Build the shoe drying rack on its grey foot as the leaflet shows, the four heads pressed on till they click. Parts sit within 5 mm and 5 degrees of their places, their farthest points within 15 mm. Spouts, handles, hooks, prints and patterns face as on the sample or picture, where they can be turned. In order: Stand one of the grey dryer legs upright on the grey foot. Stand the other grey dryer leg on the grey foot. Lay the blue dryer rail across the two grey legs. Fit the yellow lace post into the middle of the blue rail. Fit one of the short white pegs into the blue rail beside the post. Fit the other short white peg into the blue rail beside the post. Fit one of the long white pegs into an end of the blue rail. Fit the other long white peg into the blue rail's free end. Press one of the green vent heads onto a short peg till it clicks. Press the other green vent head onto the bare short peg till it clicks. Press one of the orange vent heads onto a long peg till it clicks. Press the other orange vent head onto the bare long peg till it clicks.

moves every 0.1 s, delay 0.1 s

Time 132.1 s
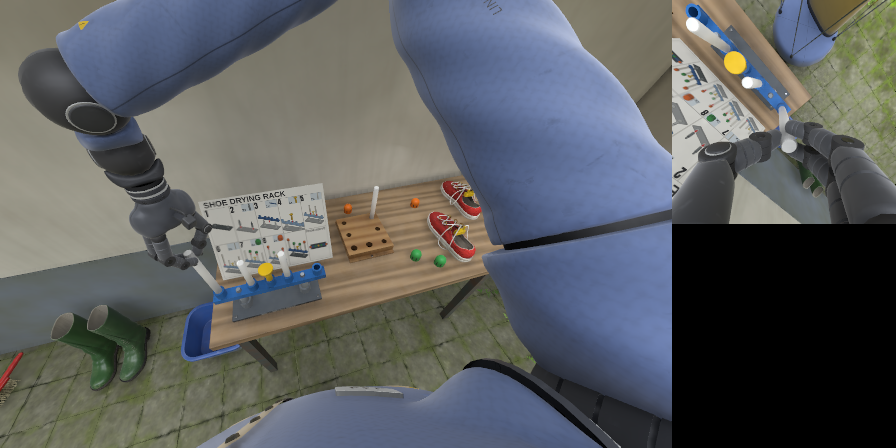C548 R414614324496600495451494413003t500487674i515510676m485514677e515489357 E490547

R503514500499500502500
R502516500
R501515499e497507503
R499510498e496504501
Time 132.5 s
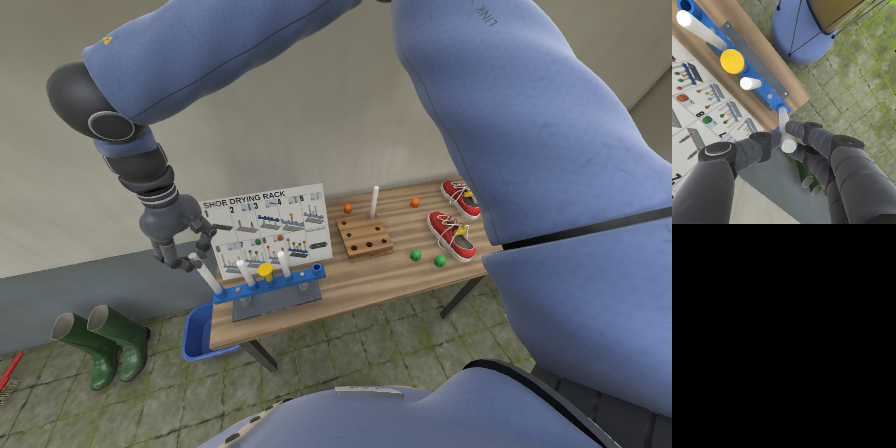C548 R414619324493600494452491413003t500487674i515510676m485514677e516493359 E490547

R499505498
hold
hold
R500501498t500519491i500485494m500481492
R500499498t500499500i500499500m500499500
